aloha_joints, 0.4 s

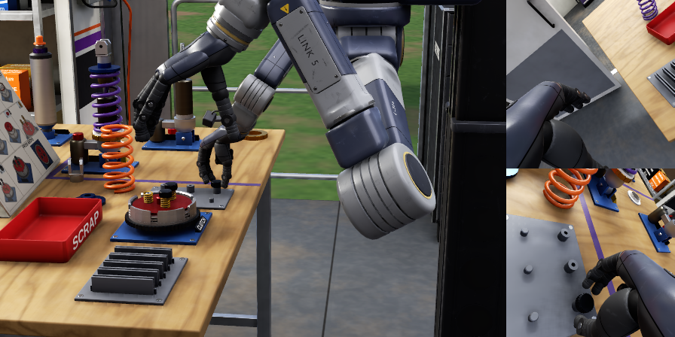R joints 65 86 -132 113 25 -66 118, 408 -331 38, -1 0 -100, 77 -63 0, 35, tips 15 22 124, 24 72 125, 6 72 125, -10 40 66, -22 39 59. L joints -85 -67 143 127 86 -111 15, 305 369 329, 0 0 -100, -100 0 0, 96, tips 15 12 123, 21 -106 124, 4 -106 125, -13 -107 122, -28 -104 102. Torso joints 564. Base. Camera 61 1433 603, 14 -95 -29, -99 -15 -1
[-1.483, -1.161, 2.503, 2.208, 1.498, -1.939, 0.268, 1.00, 0.015, 0.012, 0.123, 0.021, -0.106, 0.124, 0.004, -0.106, 0.125, -0.013, -0.107, 0.122, -0.028, -0.104, 0.102, 1.136, 1.497, -2.311, 1.973, 0.435, -1.150, 2.062, 0.37, 0.015, 0.022, 0.124, 0.024, 0.072, 0.125, 0.006, 0.072, 0.125, -0.010, 0.040, 0.066, -0.022, 0.039, 0.059, 0.564, 0.000, 0.000, 0.000]

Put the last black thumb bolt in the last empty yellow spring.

[-1.483, -1.160, 2.502, 2.209, 1.497, -1.939, 0.268, 1.00, 0.015, 0.012, 0.123, 0.021, -0.106, 0.124, 0.004, -0.106, 0.125, -0.013, -0.107, 0.122, -0.028, -0.104, 0.102, 1.134, 1.487, -2.315, 1.964, 0.427, -1.150, 2.065, 0.32, 0.015, 0.026, 0.124, 0.024, 0.068, 0.125, 0.006, 0.069, 0.125, -0.010, 0.040, 0.066, -0.021, 0.039, 0.059, 0.564, 0.000, 0.000, 0.000]
